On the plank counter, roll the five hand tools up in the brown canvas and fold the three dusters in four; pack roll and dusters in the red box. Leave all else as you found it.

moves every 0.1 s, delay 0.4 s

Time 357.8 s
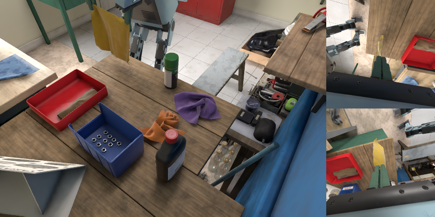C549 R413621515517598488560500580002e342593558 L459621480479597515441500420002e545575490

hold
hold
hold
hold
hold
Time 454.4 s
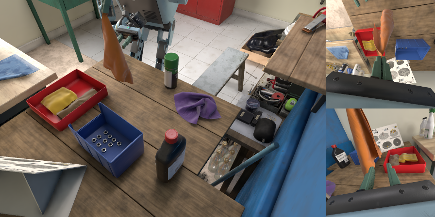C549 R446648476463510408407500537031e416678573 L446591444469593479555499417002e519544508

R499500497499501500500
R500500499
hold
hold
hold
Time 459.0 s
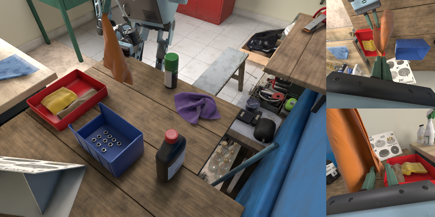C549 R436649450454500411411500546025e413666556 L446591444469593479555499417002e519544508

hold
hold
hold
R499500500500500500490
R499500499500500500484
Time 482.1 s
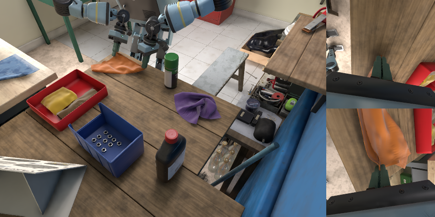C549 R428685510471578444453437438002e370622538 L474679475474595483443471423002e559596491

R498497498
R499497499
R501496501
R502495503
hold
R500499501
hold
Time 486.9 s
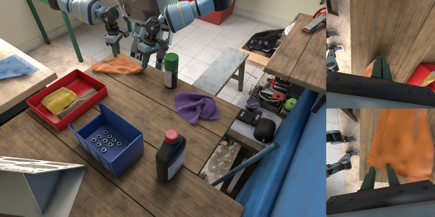C549 R432685511498600494475494403028e362616541 L474679475474595483443471423002e559596491

R500501501
R500502501
R500503502499500500500
R500503502
hold
hold
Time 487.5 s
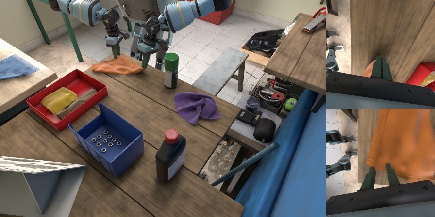C549 R432687511498600494475494403028e363617541 L474679475474595483443471423002e559596491

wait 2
R500502500
R500503499
R500503499
R500502500
R500503500
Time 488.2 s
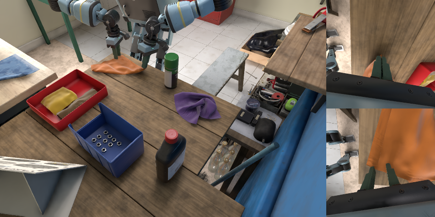C549 R433688511498600493475493404028e362618541 L474679475474595483443471423002e559596491

R500503500500500500496
hold
hold
hold
R500503500500500500495
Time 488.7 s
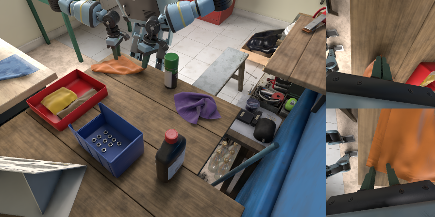C549 R433688511498600493475493404028e363618541 L474678475474595483443471423002e559596491

R500503501
R500503502500500501495
R501503503
R501503503500500500496
R500503504
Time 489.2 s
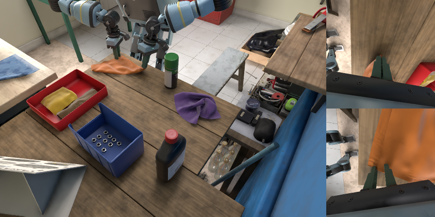C549 R433689511499600493475493403019e363619541 L474679475474595483443471423002e559597491

R500503504500500500497
R501503504
R501503504500500501495
R501503504
R500503504
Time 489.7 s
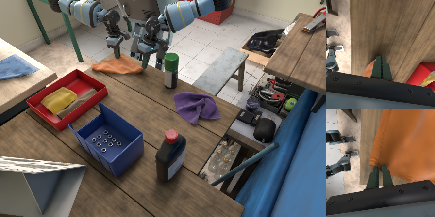C549 R433689513499600493475493403005e362619541 L474679475474595483443471423002e559596491

R500503504
R500503504
hold
hold
hold
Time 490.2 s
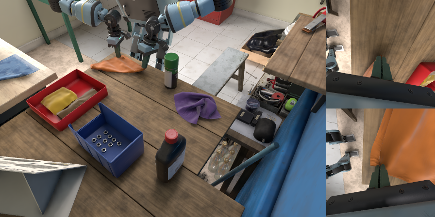C549 R433689514498600492475492404002e363619541 L474679475474595483443471423002e559596491

hold
R498497501502502499500 L499496500500500499500
R497490501503504499500 L498490500502501499500e496490499
R495481499503506499500 L497485500503501498500e496487499
R495476499503507499500 L497483500504500498500
R494473499503508499500 L497481500504500498500
R494475500503508499500 L497482500504501498500
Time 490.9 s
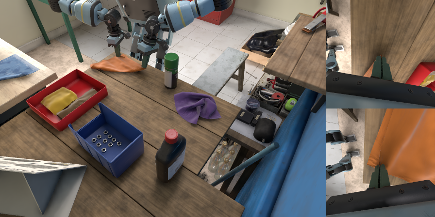C549 R433688515499600494473494404002e362619542 L473677476475595483443472423002e559596491

R493474499502508498500 L496480501504501498500
R493475499501506498500 L495480501504500498500
R492475498500505498500 L494479501505500498500
R492475499499505498500e491485506 L494478501505500499500
R492475499499505498500e490485507 L494479502504500499500
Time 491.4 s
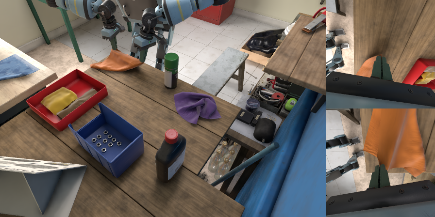C549 R430675514500600499460499408002e359613543 L472668475478597491441479422002e557591491

R492474499499505498500e489486508 L494479502504501499500
R492475499499504498500 L494478501505501499500
R492476499499504498500 L494478501505500498500
R491476499499505498500 L494479502505500498500
R492475499499505497500 L494479502504500499500e492490500
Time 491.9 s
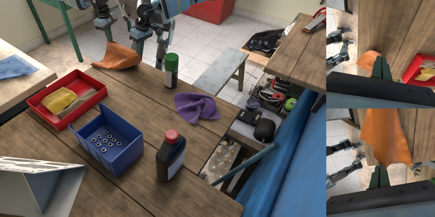C549 R426661514504600498451500413002e354606546 L469656476481598498441487421002e554586491

R492475499499505497500 L495478502504500499500e493489501
R492475500499504498500 L495478502504500499500e493489501
R492475501499503499500 L494478502504500499500
R492474501499502499500 L493477503503500500500
R492475501499501499500 L494477504502501501500
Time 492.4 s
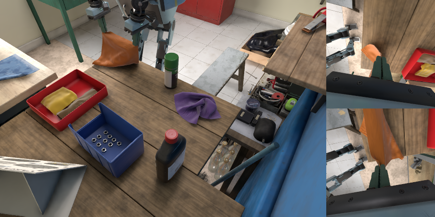C549 R421647513509600495444501417002e349600550 L465645477483598507440495420002e550582490

R492475501 L494476503
R493475502499500499500 L494476503501500501500
R493475503e495486508 L494477504502500501500
R493477502500500499500 L495479503
R494480501 L496482503501500501500
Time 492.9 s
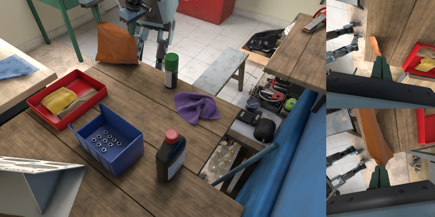C549 R417634513511599493440500420002e346594554 L462632479483598512440500420002e547577491

R496486501 L497486502
R497491501 L498491502501500501500e499493503
R498495501 L498495501e500495502
hold
R500500500
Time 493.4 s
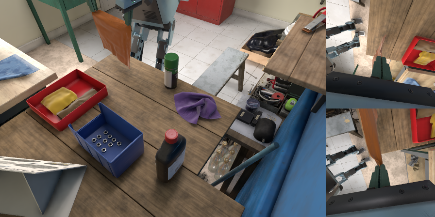C549 R414622514512599492441501419002e344588558 L459621480481597514440500420002e545573492

hold
hold
hold
hold
hold
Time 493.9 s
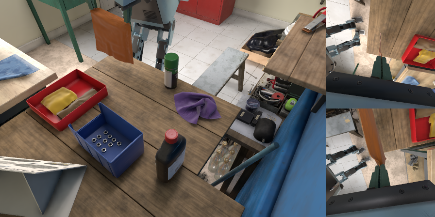C549 R413620515512599492441501419002e344587558 L459619481480597515440500420002e544571492

hold
hold
hold
hold
hold
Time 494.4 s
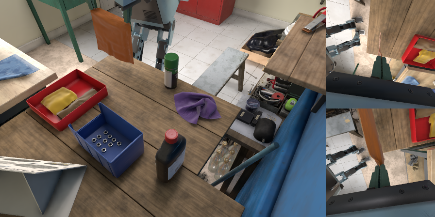C549 R413620515512599492441501419002e344587558 L459619481480597515440500420002e544571492

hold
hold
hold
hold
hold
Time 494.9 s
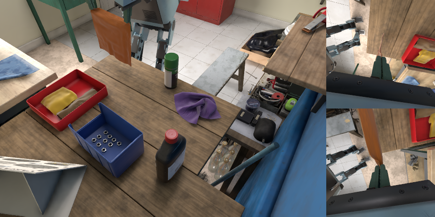C549 R413620515512599492441501419002e344587558 L459619481480597515440500420002e544571492

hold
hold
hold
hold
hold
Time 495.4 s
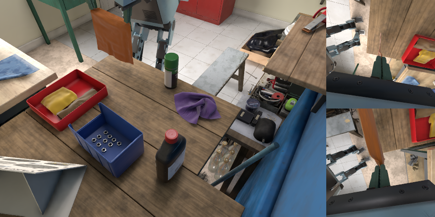C549 R413620515512599492441501419002e344587558 L459619481480597515440500420002e544571492

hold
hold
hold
R500506499 L501505499
R500512497499501500500 L501511497
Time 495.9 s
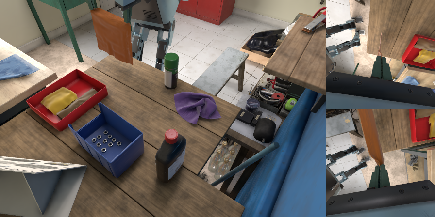C549 R413620515512599492441501419002e344587558 L459619481480597515440500420002e544571492

R500518495 L500517495
R500521494 L499519494
R497521492501500499500 L497520492501499499500
R495518489502500498500 L495518489502499499500
R491516487503500497500 L491515486503500498500
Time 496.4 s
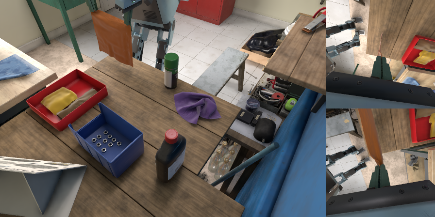C549 R413623514512599491440500420002e344588558 L459622480480597515440500420002e544572492

R489513485503500497500 L489513485503500497500
R488512485503500497500 L489512485504500497500
R489513485504500497500 L489512486504500497500
R490513485503501498500 L489513486e479506495
R490514486502501499500e501505498 L490515486501500498500e480505496
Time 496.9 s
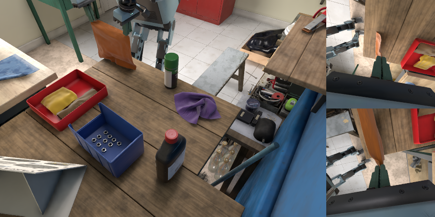C549 R410633508515599495440505420002e343595557 L456632474483597518440505420002e540577489

R489515486501500499500 L490515485502500499500e481508496
R490515486501500499500 L490515486502500499500
R490516486502500499500 L490517486501500499500
R490517487 L490517487501500499500
R490517487 L490517487
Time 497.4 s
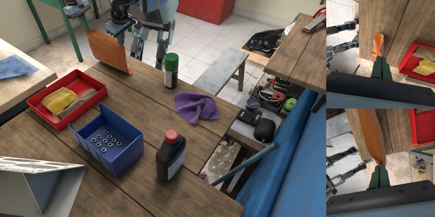C549 R405641501519598500440512421002e343600556 L450639467487596523441512420002e529581486

R490517487 L490517487
R490517486499500500500 L490517487499500500500
R491517486 L490517487498500501500
R491518487499500501500 L491518487
R491517488498500501500 L491518487
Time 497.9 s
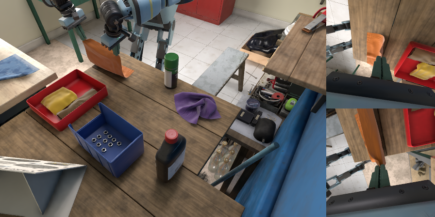C549 R399650493520598502441514421002e344604555 L445648459488596526441514421002e519587484

R491518487498500501500 L490518487499500501500
R490518487 L491518487498500501500
R491516489499501501500 L492516488
R493513490 L493514490
R495510493499500501500e503501497 L494510493499500501500
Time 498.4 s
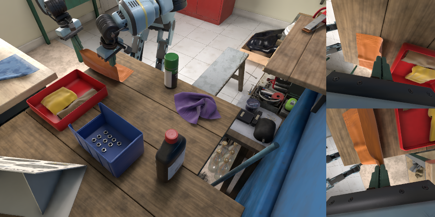C549 R394659486520598500441512420002e346609553 L440657452488596524441512421002e510594483

R496507495e502499498 L496507495
R498503497 L498503497
hold
hold
L501500500
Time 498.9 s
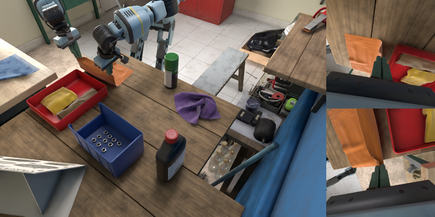C549 R390666481518598499440510420002e348612552 L436665447486596522440510420002e502601484

hold
hold
hold
R502501503497500502500 L502501503496500500500
R504502507495500505500 L504502507491500500500e523484496
R506503511492500508500 L506503511487499501500
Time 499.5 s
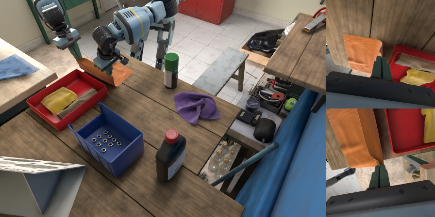C549 R390667481518598499440510420002e348612551 L436665447486596522440510420002e501602485

R506503512490500509500 L507503513485499502500
R507505513490500509500 L508504514485500502500
R507505513491501509500 L508505514486500503500
R507506513492500508500 L507506514489500504500
R507506513492500507500 L507507514491500505500
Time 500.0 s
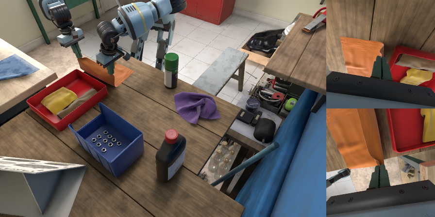C549 R392668484509599490440497420002e345612554 L438666450485599508441497419002e509596483

R507508513492500506500 L508508513492500506500e518492502
R507508513492500506500 L508508514492500506500e517493502
R507507512492500506500 L508508514492500506500e516495502
R507507512492500506500 L508508514492500506500e519502501
R507507513492500506500e501502499 L508508513492500506500e520513500
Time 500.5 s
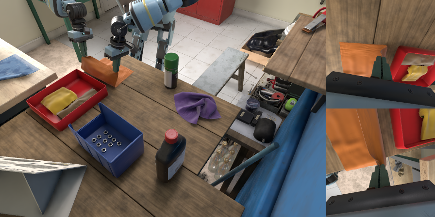C549 R395671491495596473442475422002e342612557 L442670457478596486442475422002e523589483

R507508513492500506500e501501499 L507508513492500506500e522521499
R507507512492500506500e503505498 L507508513492500506500e521524500
R507508513493500505500 L507509513493500505500e520527501
R507509513495500504500 L507509513494500504500e519527501
R507509513496500504500 L508509513495500504500e518527503
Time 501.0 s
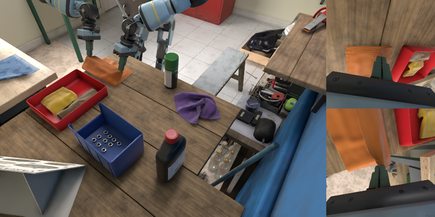C549 R399675498485590459446457428002e342614558 L446674465467590472446458427002e532589484

R507510514496501504500 L509510514496500503500e517528504
R507507512495500503500 L508508513495500503500e516526505
R507511513496500503500 L508512514496500503500e515530506
R507509512496500503500 L508510513495500503500e516531508
R506508511497500503500 L508508512496500503500e515530510
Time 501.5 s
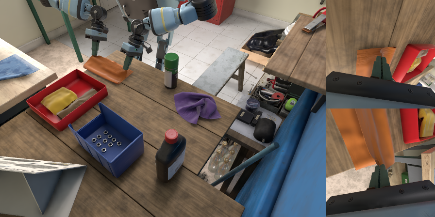C549 R403679504477583449450445433002e343618557 L450678472460583463450446433002e543604485

R505507510497500503500 L506508510496500503500e512525509
R504505508497500502500 L504506507497500502500e508517507
R503504506 L503504506498500501500e505511505
R502502503499500501500 L502502503
hold
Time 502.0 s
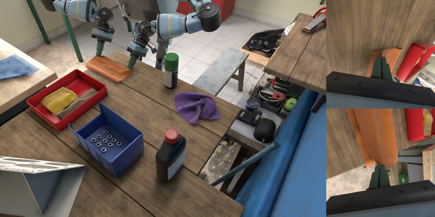C549 R407684511473578443453438437002e347623555 L454683479455578457453438437002e551619488

hold
hold
hold
R499499499500500500510 L499499499500500500510
R498498498500500500512 L499498498500500500513e501505502
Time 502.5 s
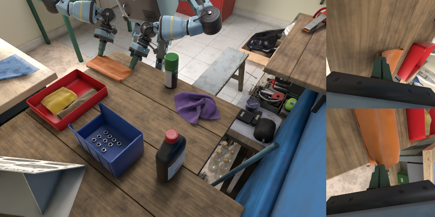C549 R408685513472576441454435439002e349626554 L455685481454576455454436439002e554624491

R498497498 L499497498e502507503
R499496499 L500497499e502506502
R501495501 L501495501e503504502
R501495503 L502495502e504504503
hold
L501500501
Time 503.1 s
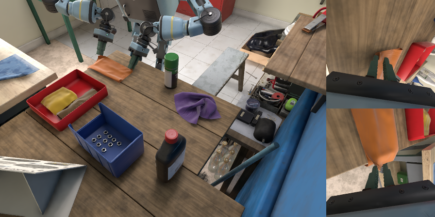C549 R407684512472576441454435439014e348625554 L455684481454576455454436439015e554625491

hold
hold
hold
hold
hold
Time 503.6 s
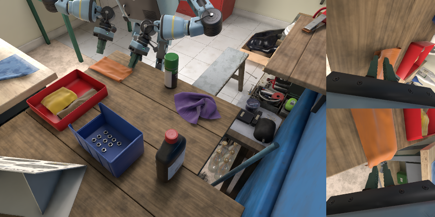C549 R407683513472576441454435439014e348624554 L455683481454576455454436439015e555627492

hold
R501498502500500500503 L502499502
R501496504500500500505 L504499504e505505504
R501493506 L505498506e507508506
R500493508 L506498507500500500503e507507506
R500493507 L506498507e506506505
R500494506500500500503 L505498506e506506505
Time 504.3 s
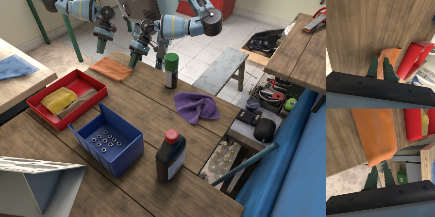C549 R408682514472576441454436439019e348624554 L456682482454576455454436439015e556627492

R500496505 L504499505e505506504
R501497503 L503499503e503505504
R501499502
hold
hold
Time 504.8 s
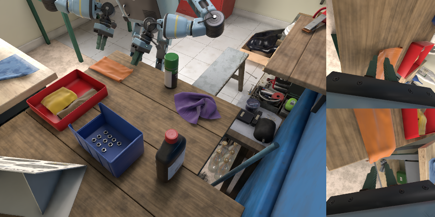C549 R408678517472576441454435439022e348623554 L459681485454576455454436439018e559631495

hold
R497499499502497500500 L501496499501500499500
R494498499505493500503 L502491498503500498504e500497499
R492496499506490500500 L502486497505500497500
R491496499507488500500 L503485498506500496504
R491495498508487500500 L504483496505500496500
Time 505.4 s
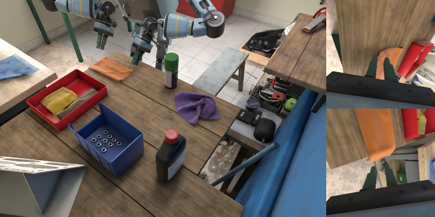C549 R408678518472576441454435439022e348623554 L459681486454576455454436439018e560632496

R490496498508486500504 L504483496506500496500
R490496499508486500500 L504483497506500495500
R490496499508487500500e486481517 L504484497506500495504
R490496499508487500500 L504484496506500496500
R490498499507487500504 L505484496506500496500
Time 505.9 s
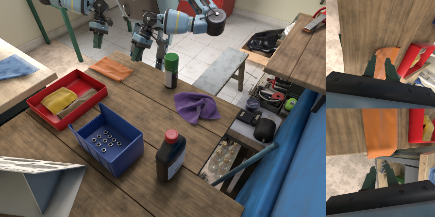C549 R404676517482582446467443425025e340616561 L461674484458582461451444434024e560627495

R490499500507487500500 L506484496506500496500
R490500500506487500500 L507483495506500495500
R492501499500487499500 L511479493505500495500e501482498
R494501498494487498504 L514474491505499494503
R494501498492487497500 L518473490505499494500
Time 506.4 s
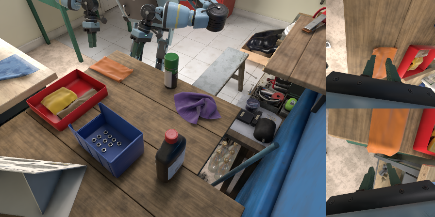C549 R399675517494589456488455411033e333607570 L463665482465589471447456428028e559620492

R494501498491488497500 L519474490505500494500
R495502498491488497500 L520474489505500494500
R495503499491487497504 L520474489505500494500
R494503499491487497500 L519475490504499494500
R495503499491488497500 L519475490504499494500
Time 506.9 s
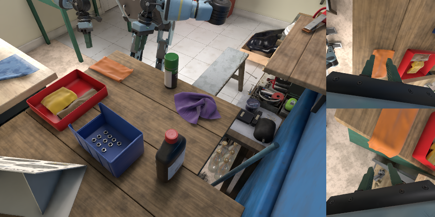C549 R394675516507588454509453412037e327607581 L470653478475595480443468424031e560612492

R495503499491488497500 L520474489505500494500
R495504500491488497503 L520474489505500494500
R496504500491488496500 L519474490505500494500
R497504499492487496500e498496510 L519475490505499494500e498484501
R497505499492487497500e499493505 L521477489505499494500e501479502
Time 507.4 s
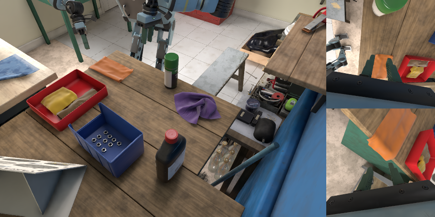C549 R392676515524579444525439425041e323609595 L480639473485598488441481421031e562605492

R498505498491488497503e500493500 L523481488504500494500e504478504
R499505498491490495500e500496499 L526488486503500496500e509481508
R499505498490492493500e501494494 L530494483e512489511
R499506498491493492500e502493489 L532501480501500499500e515499511
R501506498492494491500e502495486 L533508480500500499500
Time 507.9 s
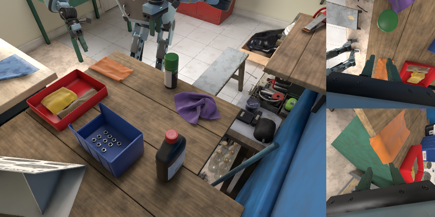C549 R390679515542568440536426443044e322609602 L491626467496600497441495420031e562597493

R501506497492495491500e502504489 L534511480
R502506496491495491503e502512491 L534511480
R503506497491494491500e502516493 L533510480
R503507498492494491500e503519493 L533511480
R503507498492495491500e503521495 L533511480
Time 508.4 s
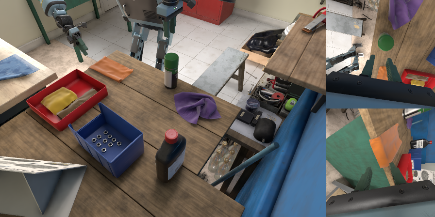C549 R390682514559551437533414462047e323606598 L507624458500600500440500420031e569593497

R503507497492495491500e504523495 L533510481
R503506498492495492500e504522496 L530510482
R502504498493496494500e504519496 L525508484
R501504499495497495500e504515496 L520507489
R500503499496498496500 L514504492
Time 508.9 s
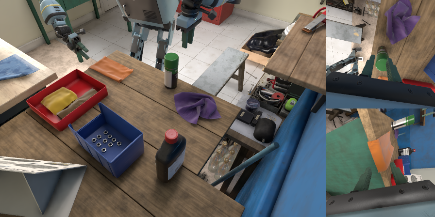C549 R391685512572529438521404479050e324614594 L525629447500600500440500420031e575596502

L507502496
L502501499
hold
hold
R503501498
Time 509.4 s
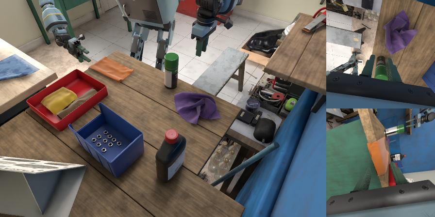C549 R392688511579514441511401492050e326623591 L538633439500600500440500420031e577598503

R505503496
R507504495
R508505494
R508505494
R508504494
R508504493
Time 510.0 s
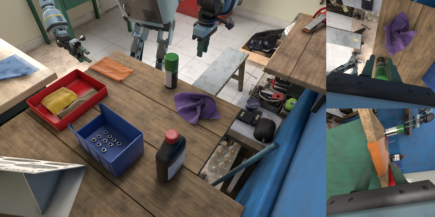C549 R393688511579513441511401492050e327624590 L538634439500600500440500420031e577598503

R509503493
R509503494
R507502495
R505501496
R504501497
